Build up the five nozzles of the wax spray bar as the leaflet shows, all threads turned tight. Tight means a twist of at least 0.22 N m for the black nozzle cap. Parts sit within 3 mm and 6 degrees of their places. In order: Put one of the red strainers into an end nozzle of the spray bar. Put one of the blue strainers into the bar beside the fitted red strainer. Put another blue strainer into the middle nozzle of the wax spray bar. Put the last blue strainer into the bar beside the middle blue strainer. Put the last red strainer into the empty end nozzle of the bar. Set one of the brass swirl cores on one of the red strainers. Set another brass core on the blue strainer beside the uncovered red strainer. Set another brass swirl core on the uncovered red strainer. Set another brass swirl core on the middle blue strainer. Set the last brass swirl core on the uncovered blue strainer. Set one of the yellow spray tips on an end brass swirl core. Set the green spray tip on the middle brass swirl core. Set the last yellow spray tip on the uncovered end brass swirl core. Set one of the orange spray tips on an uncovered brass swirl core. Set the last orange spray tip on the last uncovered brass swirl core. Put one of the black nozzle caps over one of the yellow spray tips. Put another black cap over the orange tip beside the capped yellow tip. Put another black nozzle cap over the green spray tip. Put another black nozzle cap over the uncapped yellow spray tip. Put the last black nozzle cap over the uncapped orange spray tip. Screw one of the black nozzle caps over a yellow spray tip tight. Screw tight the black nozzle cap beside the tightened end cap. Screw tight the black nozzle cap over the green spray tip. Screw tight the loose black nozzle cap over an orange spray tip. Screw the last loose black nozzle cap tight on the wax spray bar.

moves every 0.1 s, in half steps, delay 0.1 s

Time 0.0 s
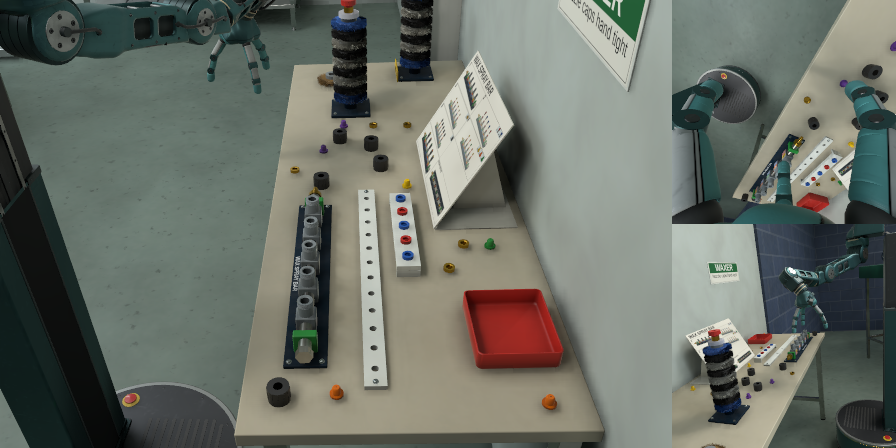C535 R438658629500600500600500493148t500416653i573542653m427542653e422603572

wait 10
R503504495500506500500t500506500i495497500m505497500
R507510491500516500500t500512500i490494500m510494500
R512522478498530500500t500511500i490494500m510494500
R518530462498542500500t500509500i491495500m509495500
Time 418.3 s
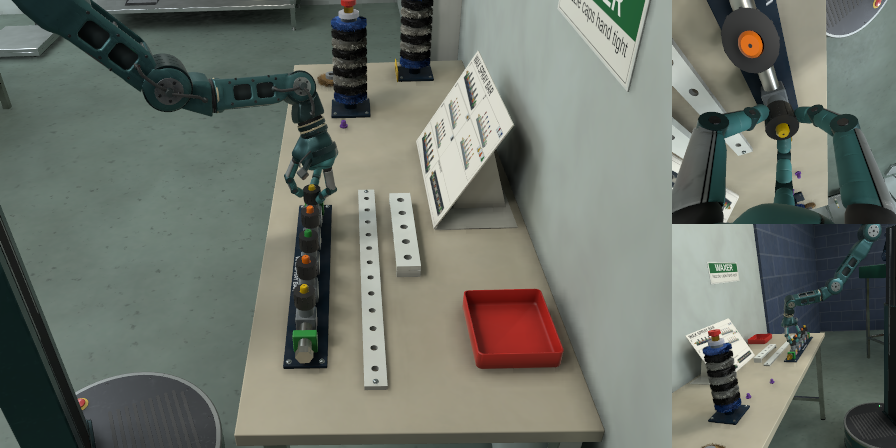C535 R478697557487598517440479577034t500471652i520511652m479512652e413622538

R497500496498620500500t500512496m514492493
R496498499498618500500t500510497i487492494m513493494
R496498499500618502500t500511496i486491493m514492493
R496500499502618502500
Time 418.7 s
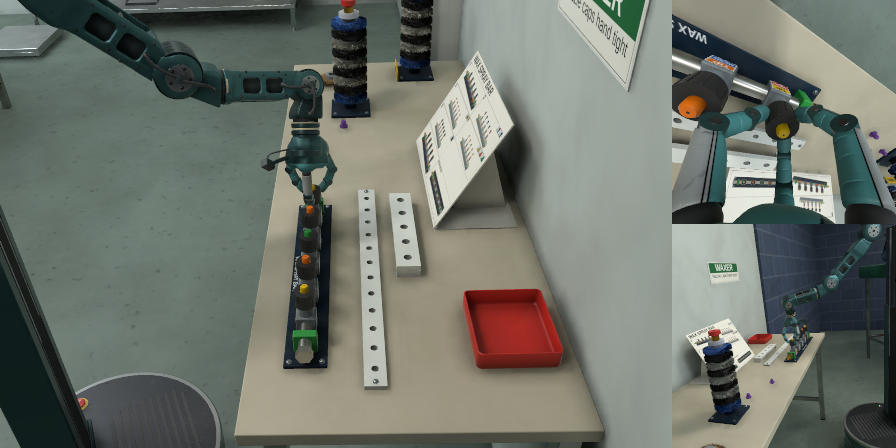C535 R478697557505598520517479596033t500472652i519511652m479512652e419617540

R494500499500618502500
R494498499500618502500
R494498499502618502500
R494500499502620500500
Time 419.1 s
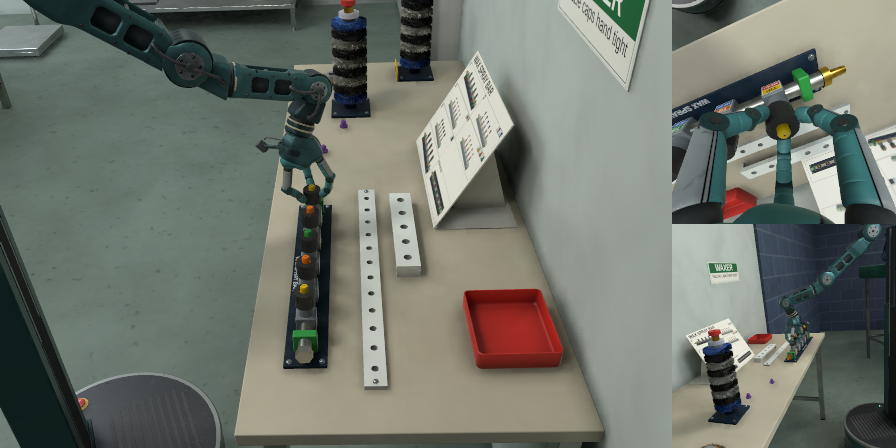C535 R478697557518598511583479552033t500472652i520511652m479512652e424612541

R494500501502618500500
R494498501502618502500
R494500501502618502500
R494500503502620500500
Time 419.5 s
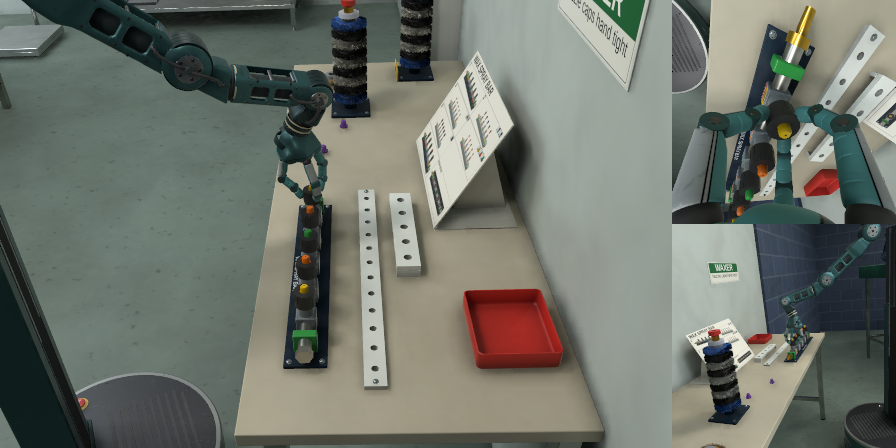C535 R479697557521598493594478474033t500472652i520512652m479512652e424612538

R494500503502620500500m514493493
R496500503504620499500m514493493
R496500503502618500500m514493493
R496500503502620498500m514494493
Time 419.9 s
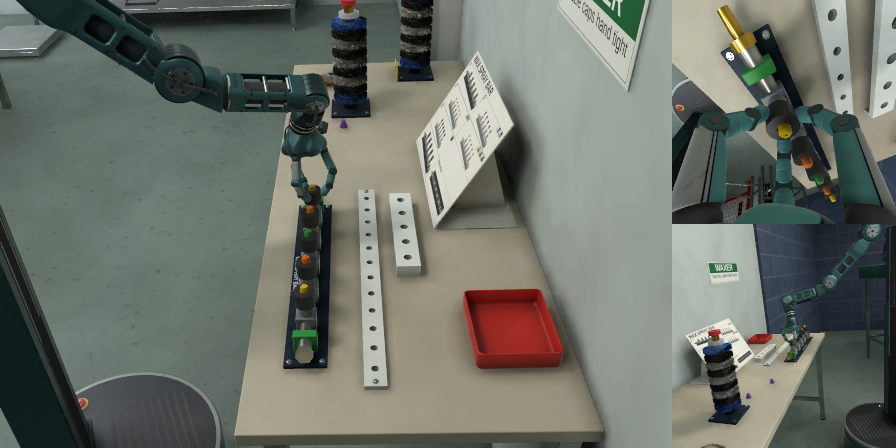C535 R478698556509598480544479413033t500472652i520512652m480512651e421617536

R498500502502620498500i484491492m514494494
R498500502502620498500m514494494
R498500502500618498500m514494494
R498500502500616498500m514494494
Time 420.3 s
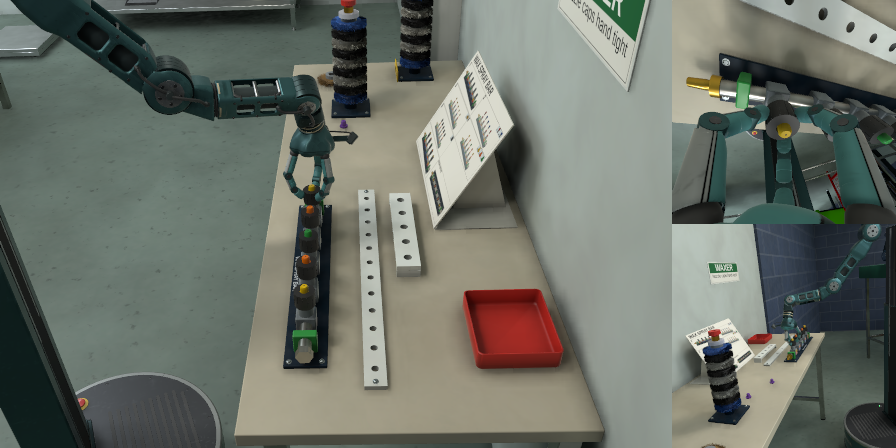C535 R478698556492598480465478409033t500472652i520511652m480512651e415622534

R500500502502600498500m514494494
R500498502502578498500m514494494
R500498502500544498500m514494494
R501500504500518498500i485491493m514494494
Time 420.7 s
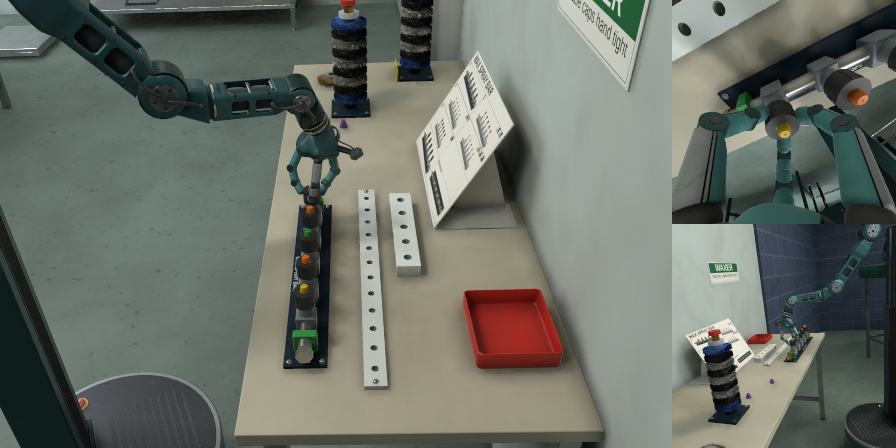C535 R478698556481598489417478448033t500472652i520511652m480512652e412624535

Rm514494494
Rm515494493
Rt500508497i489493494m511496495
R500498502500502500500t500503499i496498498m504499498
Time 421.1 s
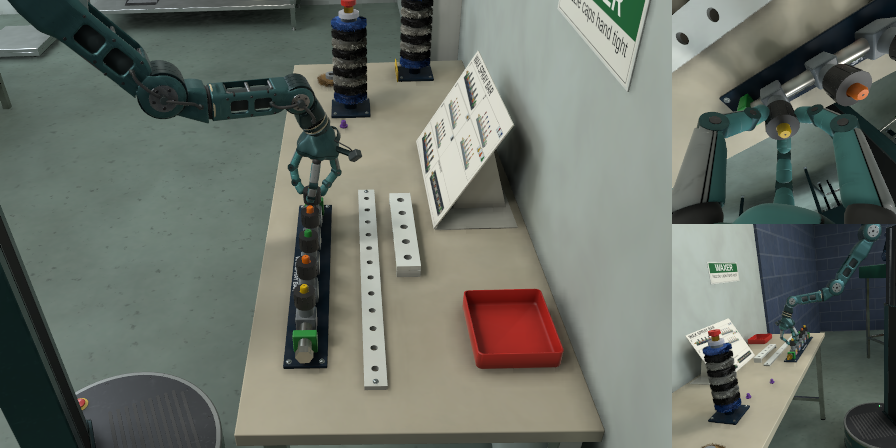C535 R478698556481598489415479451033t500472652i520511652m480512652e412624535

R500498502500506500500t500499500i501500500m499500500
Rt500499500m499501500
R500500502500498498500t500498500i501501500m499501500
R498498502500478498500t500498500i502501500m498501500
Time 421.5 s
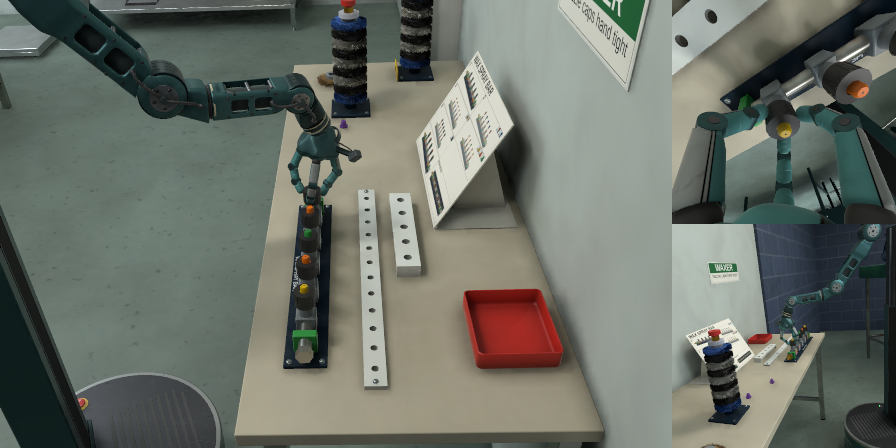C535 R478698557481598490414478454037t500470652i522513653m478513652e412624535

R498498502500452500500t500498500
R498498502500422500500t500499500
R500496500500398500500t500501500
R500494500502384500500t500502500
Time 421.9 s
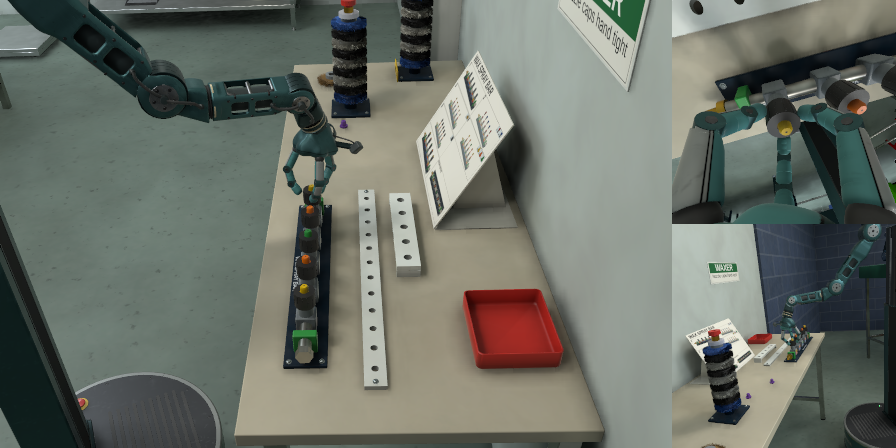C535 R477697557487598483439478424041t500468652i524514653m477514652e412624535

R500494502502380500500t500502500
R500496500500380500500
R498498500500382500500t500501500i499499499
R500500500500380502500
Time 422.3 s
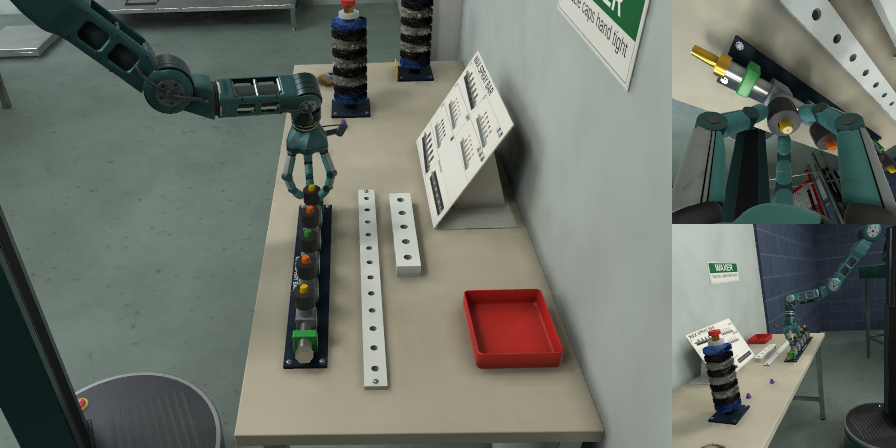C535 R478696557504598479516478404040t500470652i524514653m476514652e416621534

R498502500500380502500i498499499
R498502500500380500500
R498504498500380500500
R500504498500380500500i498499499
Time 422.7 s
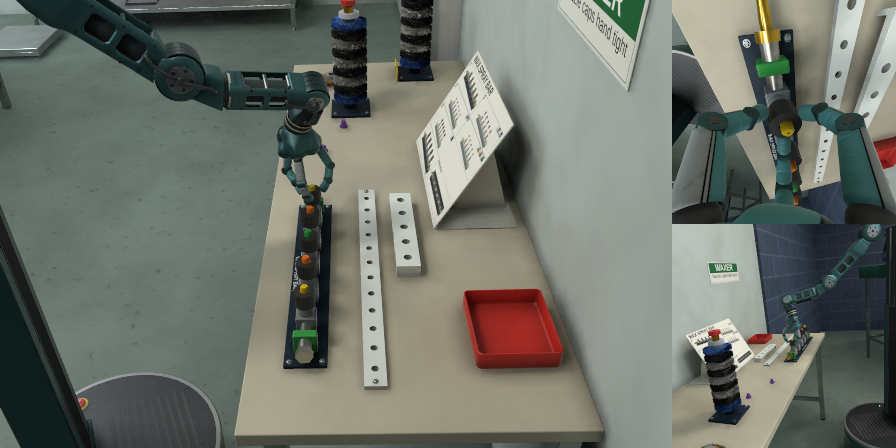C535 R478697557518598489583478448040t500470652i524514652m476514652e421616536

R500502498500380500500
R498502498500382500500
R500500500498382500500i498499500
R500498500498380500500
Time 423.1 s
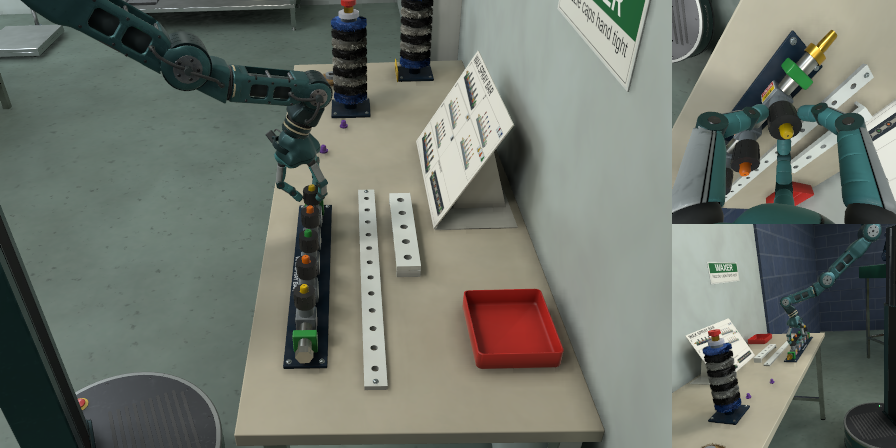C535 R478698557521598506594478527039t500470652i524514652m476514652e424612539

R502496500500380500500
R500496498500382500500i499500500
R502496500500380500500
R500496500498380500500i501500500
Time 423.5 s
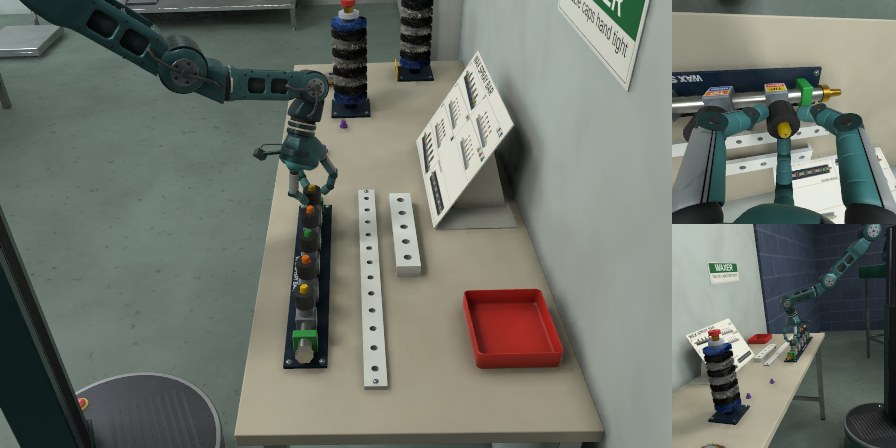C535 R478697557509598520542478588039t500470652i522513652m476514652e422614540

R500496500498380500500
R500498502500380500500t500499500i503502500m498501500
R500502502500382500500
R502502502500380498500
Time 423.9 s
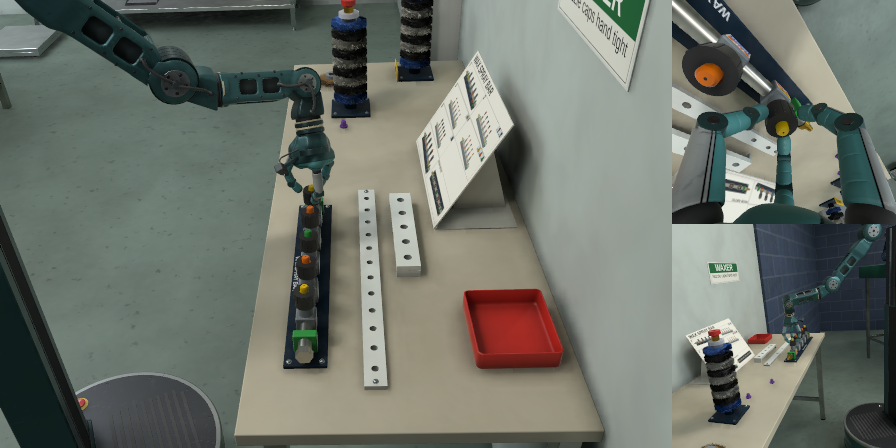C535 R478696557491598520462478590041t500470652i524514652m475514652e417619539

R500504502500380498500
R500504502500380500500
R500506500500384500500t500501500
R500504500500400500500
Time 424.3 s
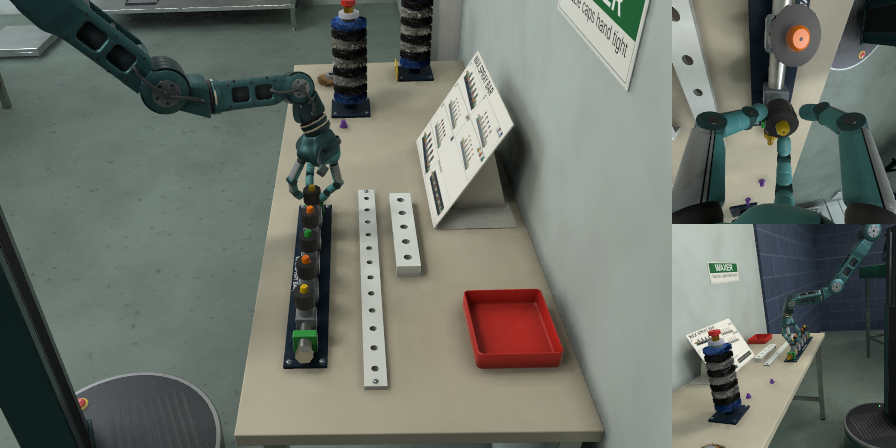C535 R478697557480598506407479531043t500469652i525515652m474515652e413623537

R500502500500424500500
R500500500502456500500
hold
hold
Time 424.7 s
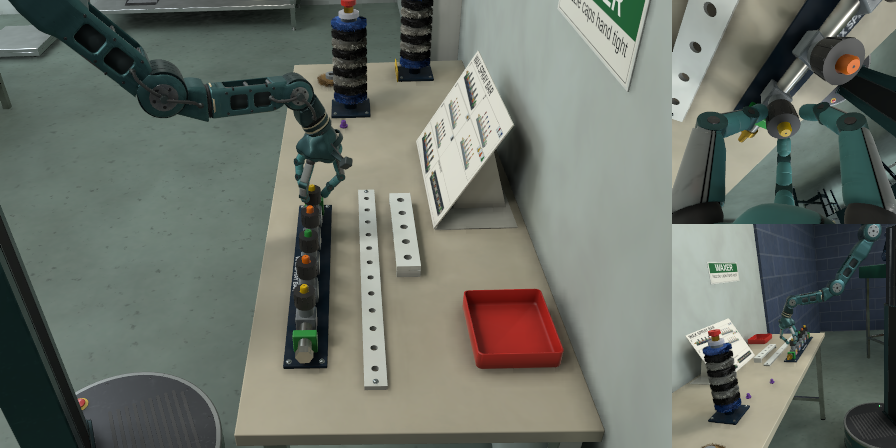C535 R478697557479598497403479486043t500470652i526515652m474515652e412624536

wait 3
R498502498
hold
R498502498
hold
hold
R500500500500504500500t500499500i496498500m503498500
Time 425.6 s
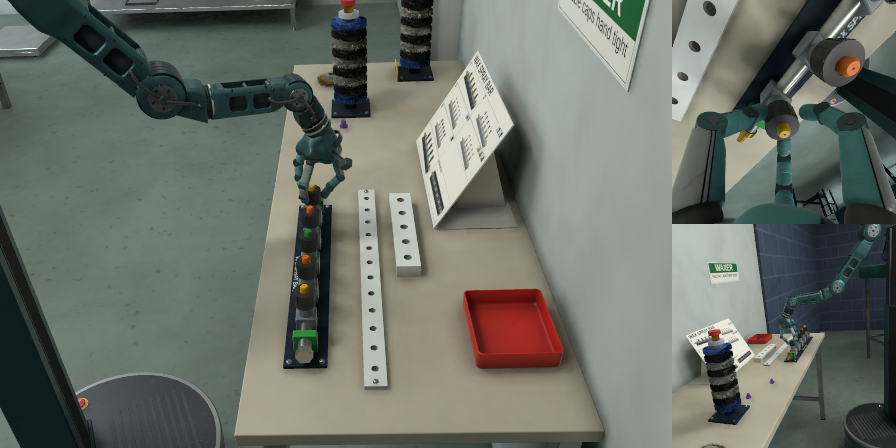C535 R478698557479598497403479486043t500469652i526515652m474515652e411625535

R500498500500506500500
hold
R500498500498502500500i496498500m503498500
Ri496498500m503498500
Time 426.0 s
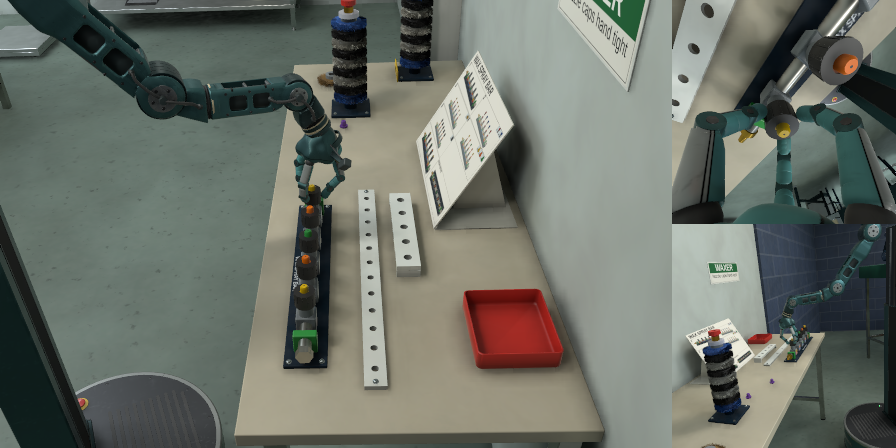C535 R478698557479598498403479489039t500468652i522513652m477513652e411625535

R502498502500504500500i496498500m503498500
R502500500500524500500i499500500m500500501
R502500500500548500500t500507498i492495496m508496497
R500500500500578500500t500514495i484491491m516491491
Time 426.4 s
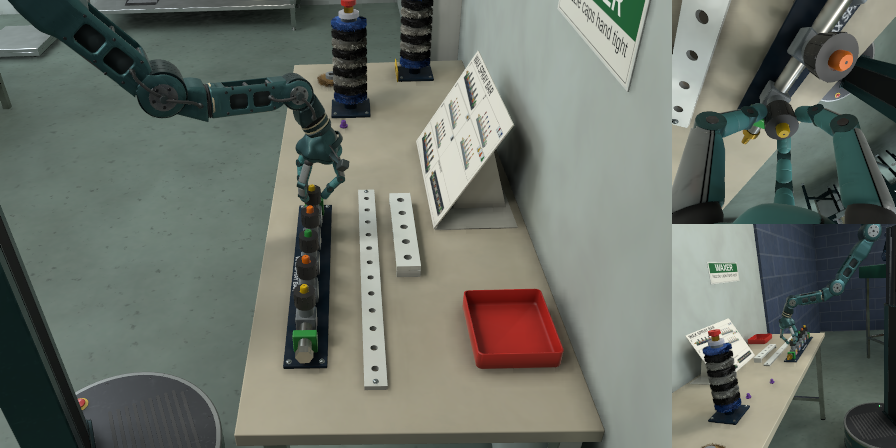C535 R478697556479598500402479500037t500468652i520512653m478513653e411624536

R500500500500602500500t500514495i482490490m519489490
R500498498500616500500t500511496i485491492m515491492
R500498498500618500500
R499498496500602500500t500510497i487492493m514492493
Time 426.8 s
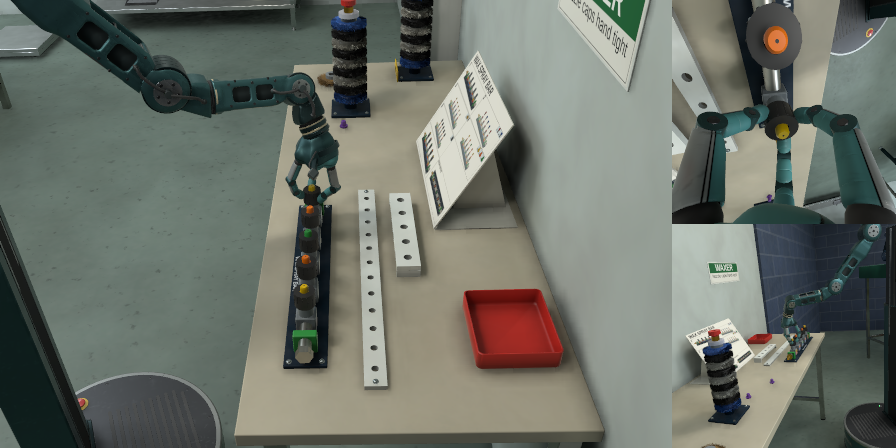C535 R478698557484598514426478564033t500471651i519511651m479512652e413623538

R499498496498582500500
R499498496498560500500t500511496i484491492m517490492
R499498496500546500500t500513495i482490491m519489490
R499498496500540500500t500515494i480489489m521488488
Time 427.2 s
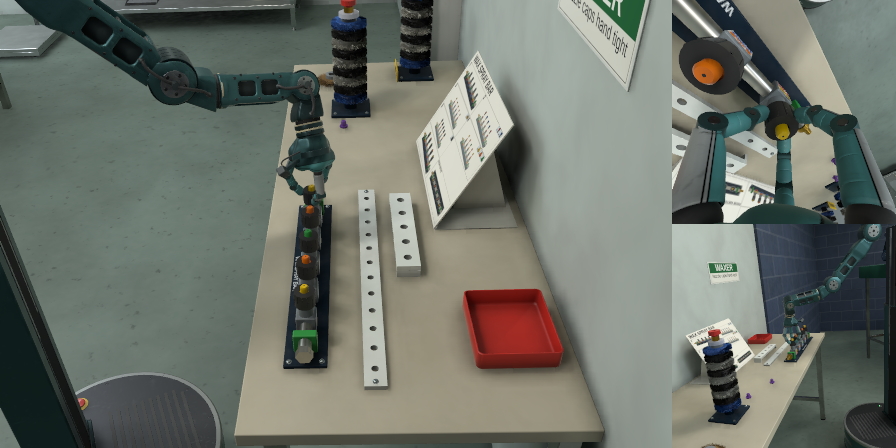C535 R478698557494598520469479593033t500471651i519511651m479512652e416620539

R499498496500540502500
R499498496500540502500i480489489m521488489
R499498494500538500500i480489489
R497498494500538500500
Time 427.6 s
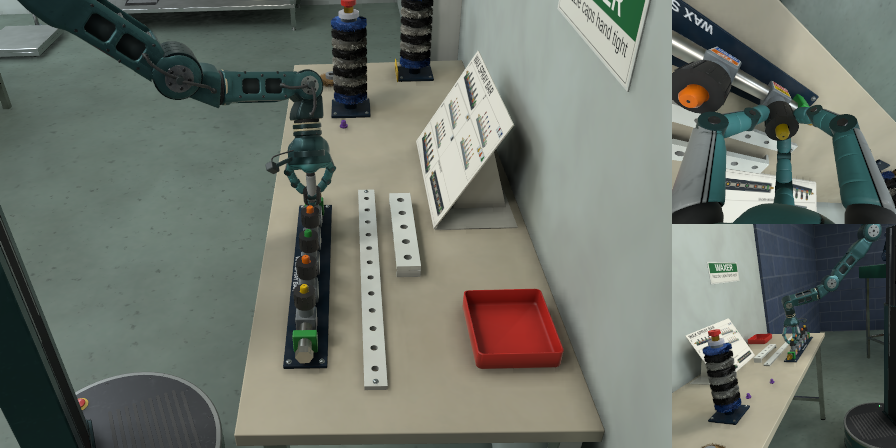C535 R478698557499598521497479598032t500472651i519511651m479512652e418617540

R497498494500540500500
R497498494502540502500
R497498494502540502500
R497498494500540502500
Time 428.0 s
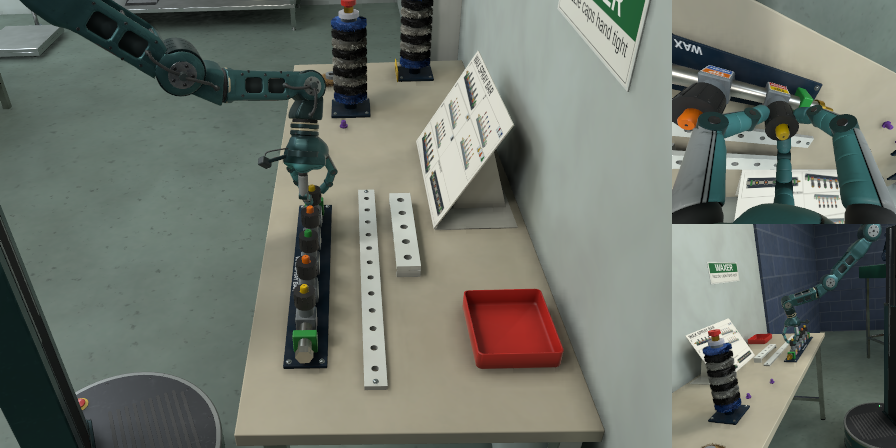C535 R478698557505598520523479595032t500472651i519511651m479512652e420616541

R497498494500540500500
R497498494500540500500
R495498495502540500500i480490489m521489489
R495498495502538502500i480490489m521489489
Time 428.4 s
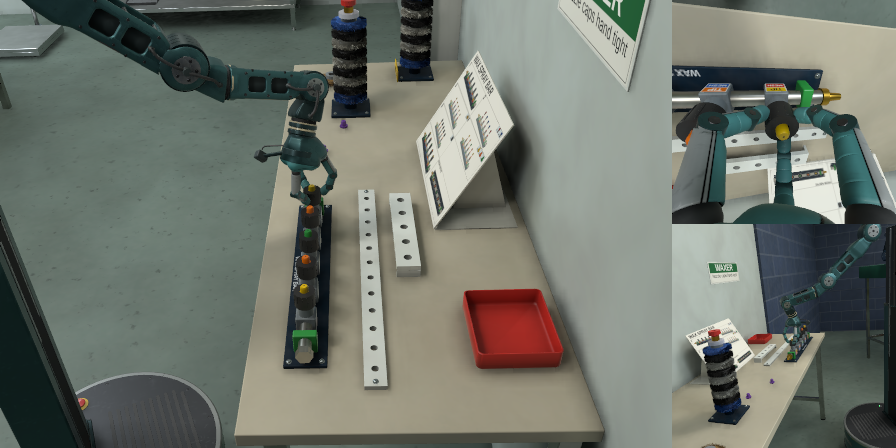C535 R478698557511598517549479585032t500472651i519511652m479512652e422614541

R495498495502538502500i480490489m521489489
R495498495500540502500i479490489m521489489
R495498495500540500500i479490489m521489489
R493498495500540500500i479490489m521489489
